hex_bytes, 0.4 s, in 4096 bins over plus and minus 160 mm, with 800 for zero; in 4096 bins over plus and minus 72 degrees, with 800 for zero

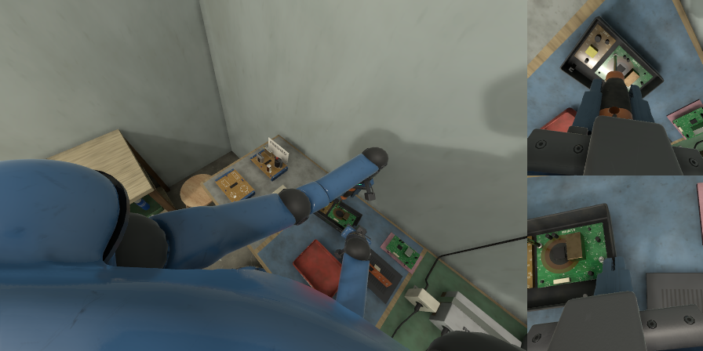R 403 777 239, 43 74 52, 76 1 -65, 2. L 355 657 360, 1 100 0, 99 -1 -16, 33. Base. Camera 1622, 0 83 56, 100 0 0

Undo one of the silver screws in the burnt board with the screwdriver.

800800800800800800FF28028197FF7FD80228BC15800800800
